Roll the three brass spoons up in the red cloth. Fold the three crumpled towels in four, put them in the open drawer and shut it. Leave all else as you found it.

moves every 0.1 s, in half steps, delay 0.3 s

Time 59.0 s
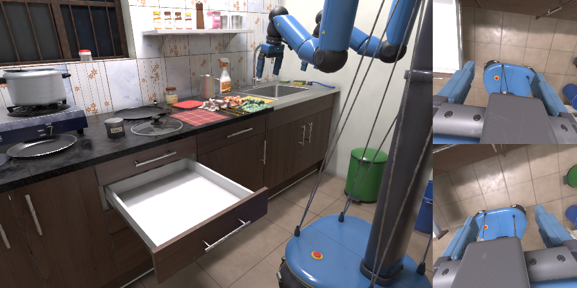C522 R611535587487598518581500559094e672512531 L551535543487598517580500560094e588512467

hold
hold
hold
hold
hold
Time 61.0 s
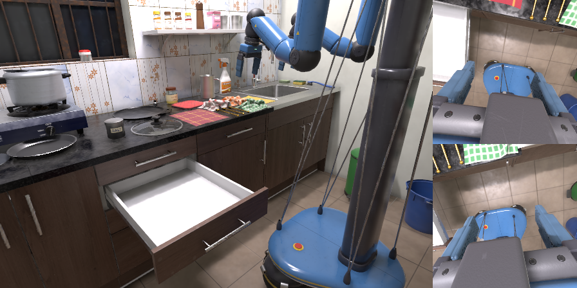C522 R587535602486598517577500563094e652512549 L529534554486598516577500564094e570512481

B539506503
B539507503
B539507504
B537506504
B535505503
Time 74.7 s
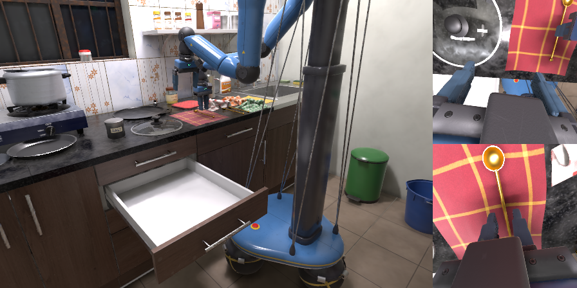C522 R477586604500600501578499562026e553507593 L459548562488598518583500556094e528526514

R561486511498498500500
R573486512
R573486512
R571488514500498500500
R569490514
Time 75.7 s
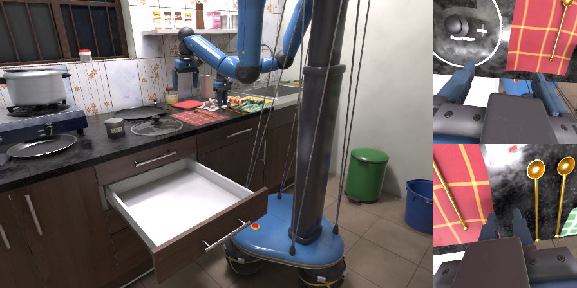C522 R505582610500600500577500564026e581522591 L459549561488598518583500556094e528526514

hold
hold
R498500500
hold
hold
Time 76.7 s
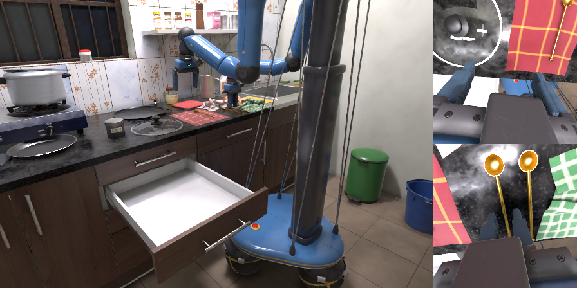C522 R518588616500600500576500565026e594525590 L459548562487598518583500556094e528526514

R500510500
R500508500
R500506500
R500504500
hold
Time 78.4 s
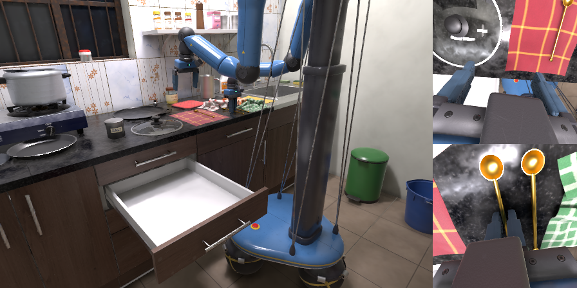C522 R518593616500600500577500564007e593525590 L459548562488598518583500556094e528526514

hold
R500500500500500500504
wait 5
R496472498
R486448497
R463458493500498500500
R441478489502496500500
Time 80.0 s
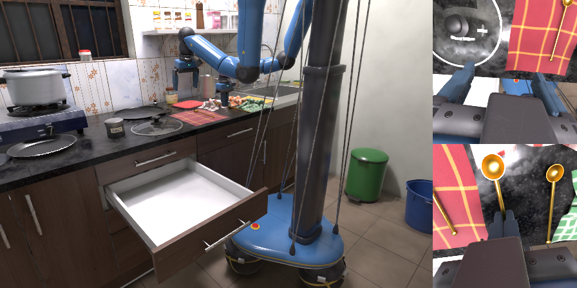C522 R503584613500600501575499566005e580521592 L459549562488598518583500556094e528526514

R447504487500498502500
R449508486502498502500
R449508488502498502500
R447508487
R451508488500498502500
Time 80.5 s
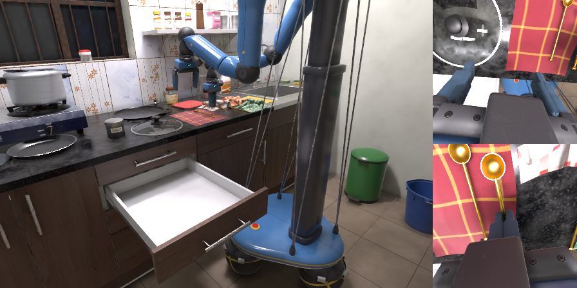C522 R486584609499600502573499568005e565514593 L459548562487598518583500556094e528526514

R471510492
R492514497
R500514500
R502512502
hold
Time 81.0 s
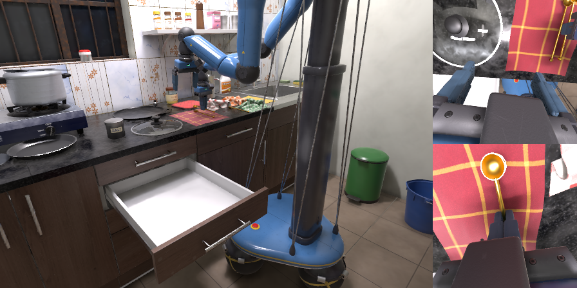C522 R476587607498600502572500569005e554507593 L459549562488598518583500556094e528526514

R500502500
hold
hold
R502502498
R502504498
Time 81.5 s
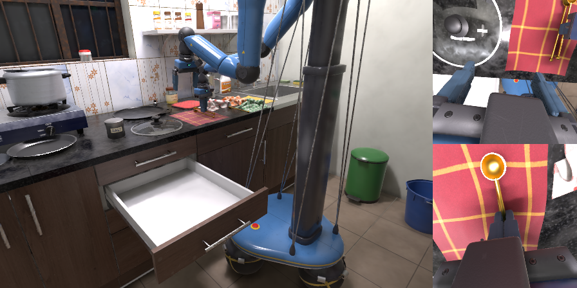C522 R477589607498600502572500569005e553507594 L459549562488598518583500556094e528526514

R502506500
R500504500
hold
hold
R502500500500500500513
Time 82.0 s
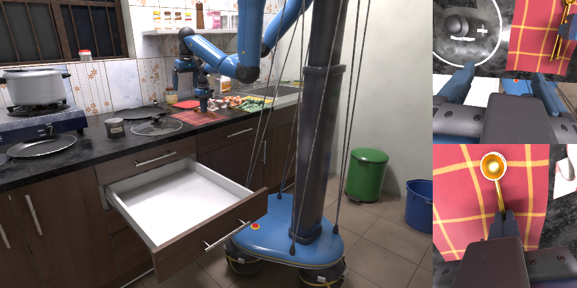C522 R477590607498600502572500569005e553507594 L459548562488598518583500556094e528526514

hold
hold
hold
hold
hold
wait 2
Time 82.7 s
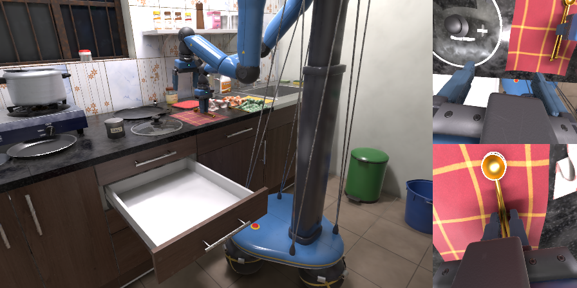C522 R477591607498600502572500569018e553507594 L459548562488598518583500556094e528526514

R500496500500500500508
R502486498
R506474497
R508470497
R506472497
R504482498
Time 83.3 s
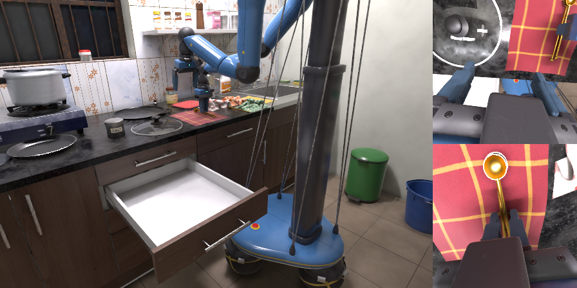C522 R477589607498600502572500569018e554507593 L459549562488598518583500556094e528526514

hold
hold
hold
R533494507
R565486514500502500500
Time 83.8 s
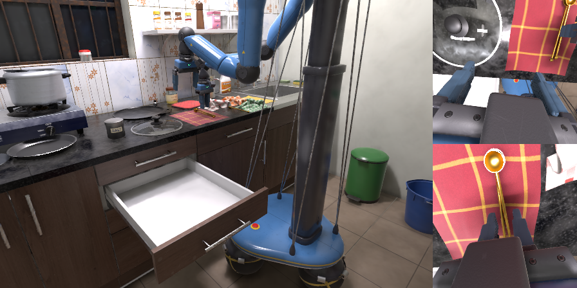C522 R478584606498600502572500569026e557510593 L459548562488598518583500556094e528526514

R580486517498504498500
R580486519498506498500
R580486519498504498500
R578488519498504496500
R574498524
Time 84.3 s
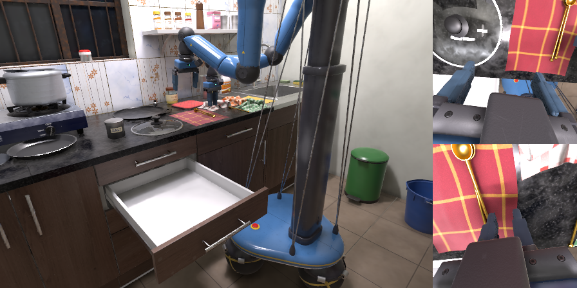C522 R492581609498600502574500568026e569517592 L459548562488598518583500556094e528526514

R571508530500502498500
R569512534500502500500
R569512534500502500500
R569510534
R565510530
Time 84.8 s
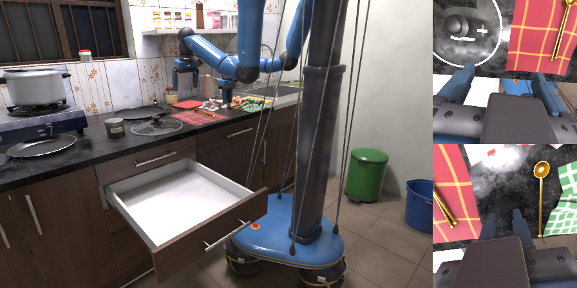C522 R512580616500600500576500565026e587523591 L459549562488598518583500556094e528526514

R540506519
hold
hold
hold
R500500500
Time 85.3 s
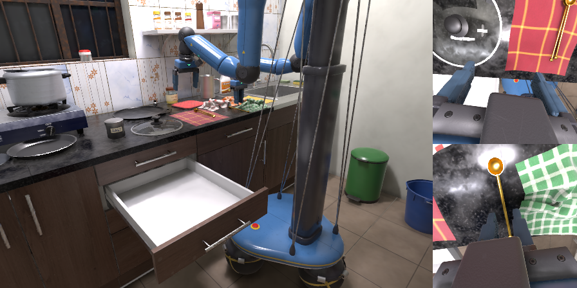C522 R527582623499600500576500565026e600526589 L459548562487598518583500556094e528526514

R500500500500502500500
R502510500500502500497
R502526500
R500538500
R500540500
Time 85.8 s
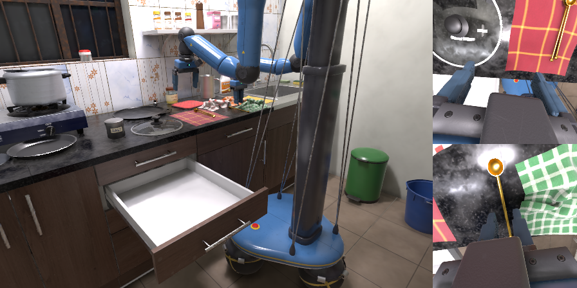C522 R527583623500600500577500564026e600526589 L459548562488598518583500556094e528526514

R500532500
R500518500
R500508500
R500506500
R500506500
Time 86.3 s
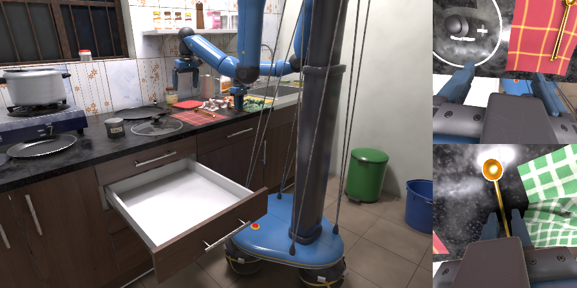C522 R527592623500600500577500564023e600526589 L459549562488598518583500556094e528526514

hold
hold
hold
R502498500500502498493
hold
R500500500500500500500
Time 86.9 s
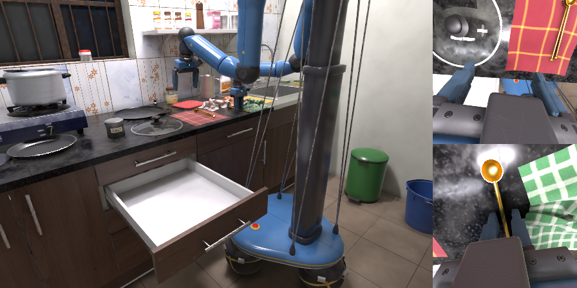C522 R527594623500600500577500564023e599526589 L459548562488598518583500556094e528526514

hold
hold
R500500498500500500493
hold
R500500500500500500497
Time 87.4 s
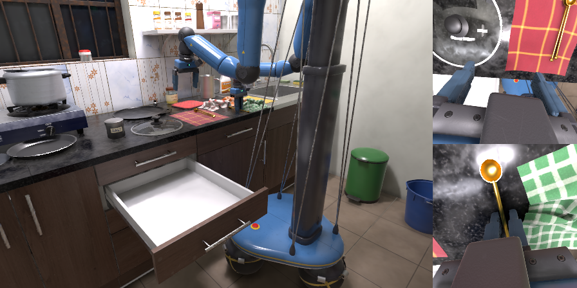C522 R527593623500600500577500564016e599526589 L459548562488598518583500556094e528526514

hold
R500498500500500500497
hold
hold
R500500500500500500504
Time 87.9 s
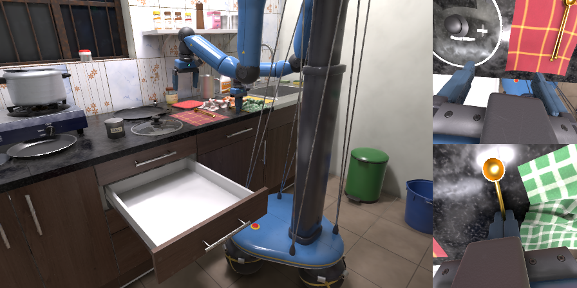C522 R527593623500600500577500564005e599526589 L459548562488598518583500556094e528526514

hold
hold
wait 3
R496466498
R488436495
R471450486
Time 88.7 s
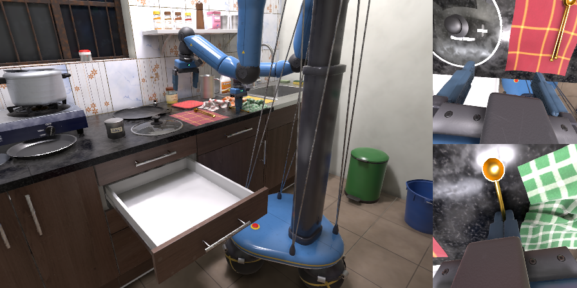C522 R527594623500600500577500564005e599526589 L459548562488598518583500556094e528526514

R452476480500498500500
R444488477
R442488475
R442488475
R444488475498498500500
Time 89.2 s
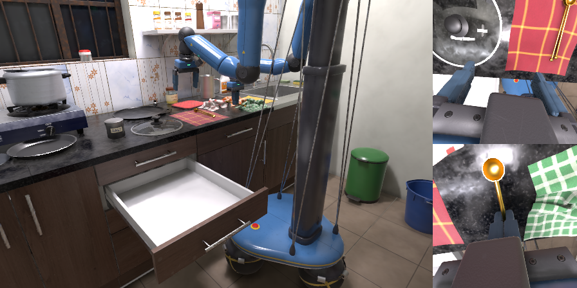C522 R519583620500600501577500564005e592525591 L459548561487598518583500556094e528526514

R444488475
R444488475
R443496473
R445504469
R445508469500498502500
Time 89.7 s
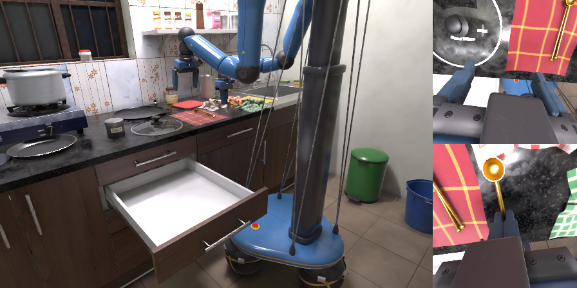C522 R505581613501600500576500565005e581522592 L459548562487598518583500556094e528526514

R445508469
R445506469
R445506469
R445508469
R449510470
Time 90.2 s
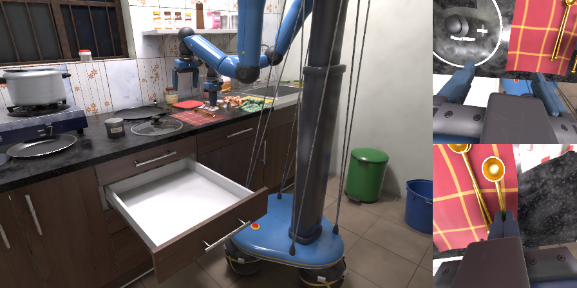C522 R487582604500600500575500566005e564514592 L459548562487598518583500556094e528526514

R468514483
R492518495
R502522500
R502522500
R500512500
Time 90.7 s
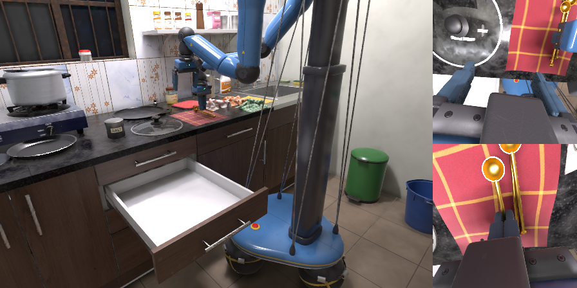C522 R476585598500600500575500566005e553507590 L459549561488598518583500556094e528526514

R500502500
hold
hold
R500506502
R500512502
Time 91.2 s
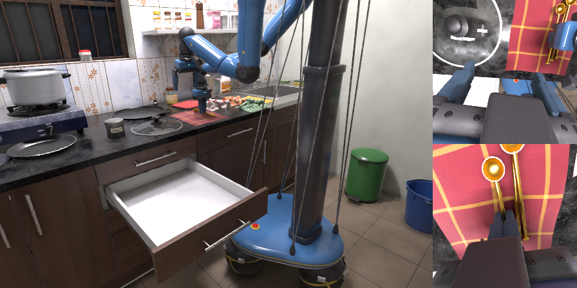C522 R476589598500600500575500566005e552506590 L459549562488598518583500556094e528526514

R500514502
R500512502
hold
R500500500
hold
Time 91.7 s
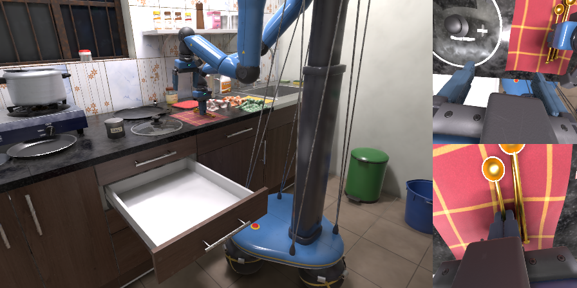C522 R476592598500600500575500566005e550505591 L459548562487598518583500556094e528526514

hold
R500500500
R500500500500500500510
R500500500500500500508
hold
hold
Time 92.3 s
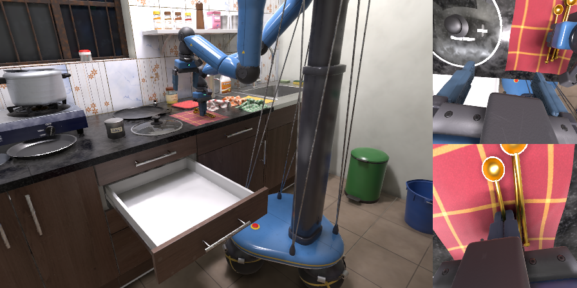C522 R476593598500600500575500566005e550504591 L459548562488598518583500556094e528526514

hold
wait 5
R500498500
R502486498
R502472496
R504466496
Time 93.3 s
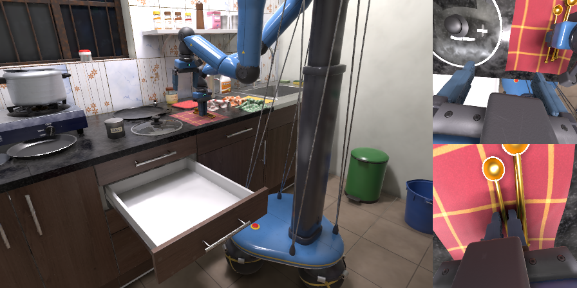C522 R476593598500600500575500566013e550504591 L459548562488598518583500556094e528526514

R506466495500500500524
R514468501
R529468508502500500500
R535470511502502502500
R537470511502502502500
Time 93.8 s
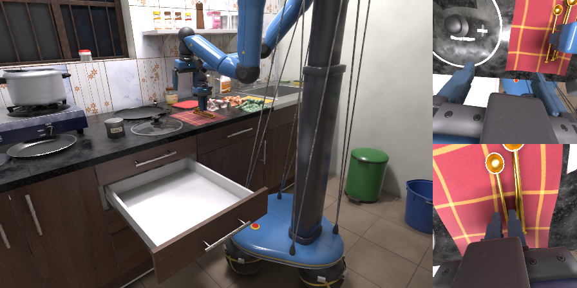C522 R477585597500600500575500566013e554508590 L459548562488598518583500556094e528526514

R537468511
R537470513502500500500
R537470513
R535470511502502502500
R535470511504502502500
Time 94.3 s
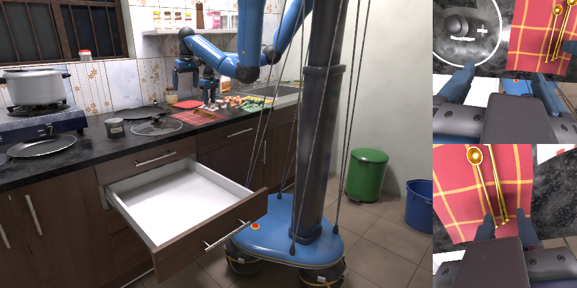C522 R486576600498600501576500565037e566515590 L459548562488598518583500556094e528526514

R535470511
R525480506
hold
R500500500
hold
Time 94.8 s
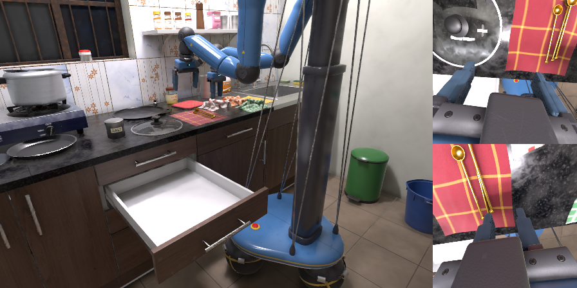C522 R496568603497600504577500564037e576520590 L459548562488598518583500556094e528526514

hold
R500498502
R502498504 L502498504 B500500502
R504500504500502502500 L503498508500502500500 B500500504
R505500506 L501500510 B500500505
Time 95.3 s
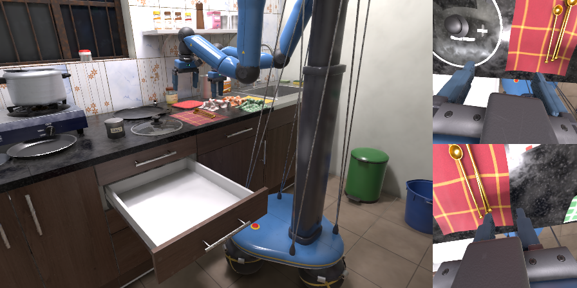C522 R496567603497600504577500564037e576520590 L459549562488598518583500556094e528526514

R505500508500504500500 L501500510500502500500 B500500506
R507500509 L501500512500504500500 B499500508
R509500511500504500500 L503500516500504500500 B499499509
R511498511500504500500 L504498518500504500500 B500499510
R511500513500504500500 L504498522500506500500 B500500512
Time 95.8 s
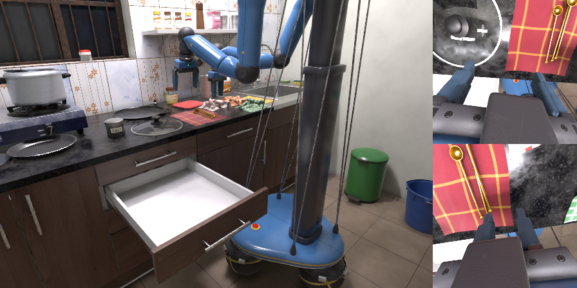C522 R496567603497600504577500564037e577521590 L459549562488598518583500556094e527526513

R512500517500506500500 L504500524500506500500 B499500514
R512500517500506500500 L504500524500506500500 B499499515
R514498517500506500500 L504500526500506500500 B500499515
R516500521500506500500 L507500530502506500500 B500500516
R516500523500508500500 L505498532502506500500 B499500518
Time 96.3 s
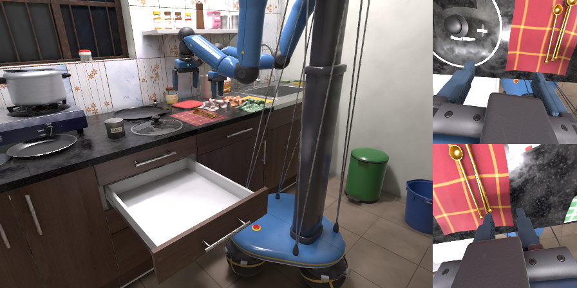C522 R496567603497600504577500564037e577521590 L459548562488598518583500556094e527526512

R516500523500508498500 L505498532500508500500 B499499519
R518500523502508498500 L507500532500508500500 B499499520
R518500525502508500500 L507500536500508500500 B499499521
R518498525500508500500 L507498538500508500500 B499499521
R520498526500508500500 L507500538500510500500 B499499522
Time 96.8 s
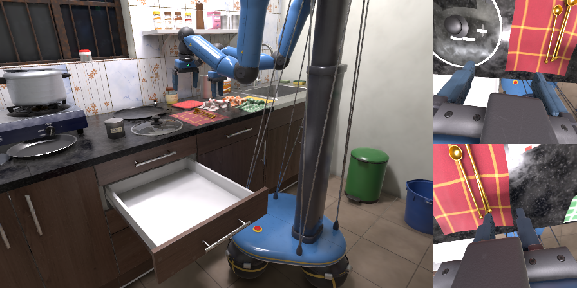C522 R496567603497600504577500564037e576522591 L459548562488598518583500556094e526526511

R520500526500510500500 L507500538500510500500 B499500522
R518500527500510500500 L505498540502508500500 B499500523
R520500526500508500500 L505500540502508500500 B499499524
R521500528500508500500 L507500540500510500500 B499499524
R521500528500510500500 L510498541500510500500 B500499523
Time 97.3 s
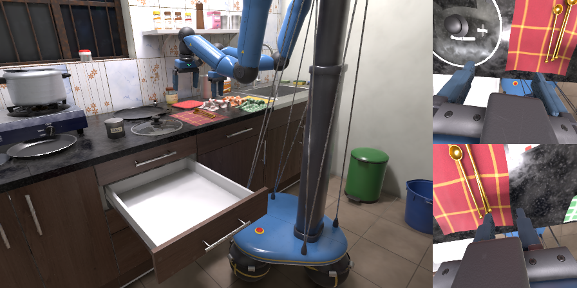C522 R497567603497600504577500564037e576523592 L459548562487598518583500556094e525525509

R523500528500510500500 L508498541500510500500 B499499524
R523500530502510500500 L506500542500510500500 B499499524
R521500528502510500500 L507500540502510500500 B499499524
R520500526500510500500 L509498539502510500500 B499499524
R520498526500508500500 L507498540500510500500 B499499523
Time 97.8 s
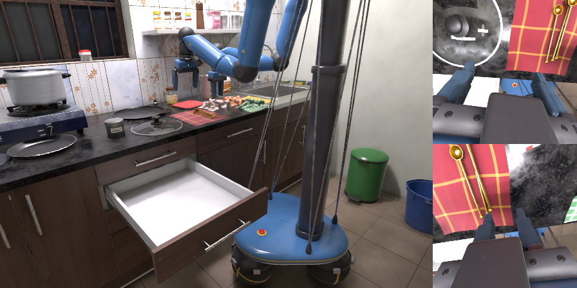C522 R496567603497600504577500564037e576525593 L459549562487598518583500556094e525524508

R520498526500508500500 L507500538500508500500 B499500523
R518500527500508500500 L507500538500508500500 B499500523
R518500527500510500500 L505498538500508500500 B499499522
R518500525500510500500 L505500536500508500500 B499499521
R518500525500508500500 L507500536502508500500 B499499520
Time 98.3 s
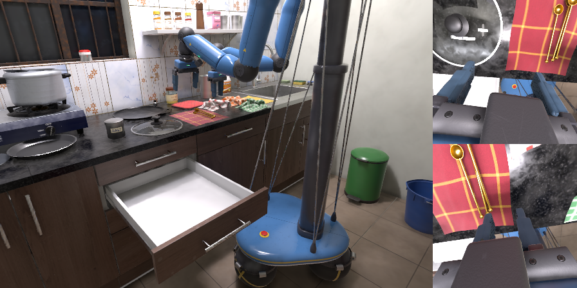C522 R496567603497600504576500565037e576525593 L459548561487598518582500557094e525523507

R518500525502506500500 L507498534502508500500 B500499520
R516500523502506500500 L507498532500508500500 B500499519
R514500521500508500500 L505500530500508500500 B499500518
R514500519500508498500 L505500530500508500500 B499500517
R516498517500506500500 L504498526500506500500 B499499516
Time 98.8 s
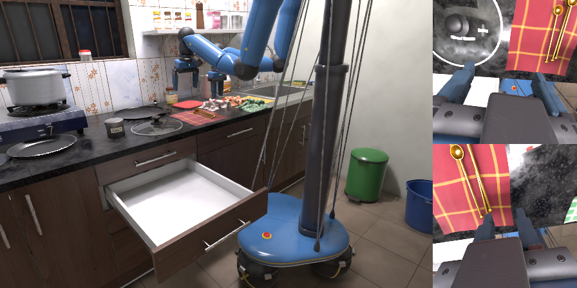C522 R496567603496600504576500565037e576526593 L459548561487598518582500557094e526522507

R514498517500506500500 L504500524500506500500 B499499514
R512500517 L506500524 B500500513
R511500515500504500500 L504498522500504500500 B500500512
R509500511500506500500 L502500518500504500500 B500499511
R507500509 L501500516500504500500 B499499509
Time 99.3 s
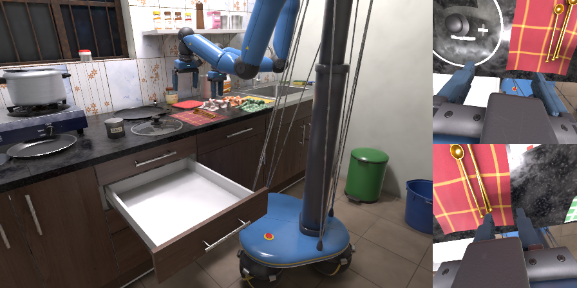C522 R496567603497600504576500564037e576526593 L459549561488598518583500556094e526521507

R507500509500502500500 L503498512502504500500 B500500508
R507500509500502500500 L503498510 B500500506
R505498506502502500500 L501500508500502500500 B500500505
R502498504 L501500506 B499500504
R502500502500502500500
